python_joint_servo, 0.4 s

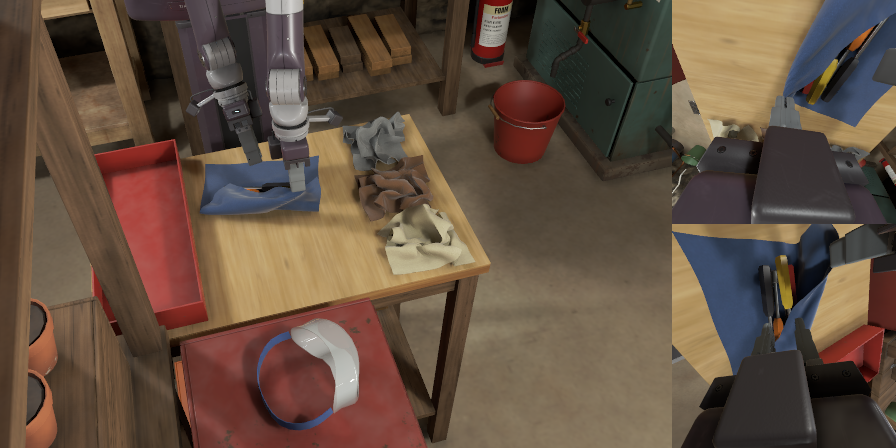R joints -26 26 61 80 13 -18 -74, 456 -13 895, 48 15 -87, 88 -10 47, 31. L joints -15 76 -15 83 -3 30 -75, 566 57 899, 11 0 -99, -99 4 -11, 1. Torso joints 810. Base. Camera 1568 -89 1874, -66 15 -74, 25 97 -3
right.servo_j([-0.458, 0.461, 1.069, 1.404, 0.235, -0.322, -1.297])
right.gripper.move(0.031)
left.servo_j([-0.266, 1.318, -0.253, 1.441, -0.052, 0.532, -1.303])
left.gripper.move(0.001)
torso.move(0.810)
base.move(0.000, 0.000, 0.000)

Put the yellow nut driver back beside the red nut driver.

right.servo_j([-0.475, 0.397, 1.213, 1.545, 0.325, -0.667, -1.344])
left.servo_j([-0.266, 1.318, -0.253, 1.441, -0.053, 0.532, -1.302])
left.gripper.move(0.003)
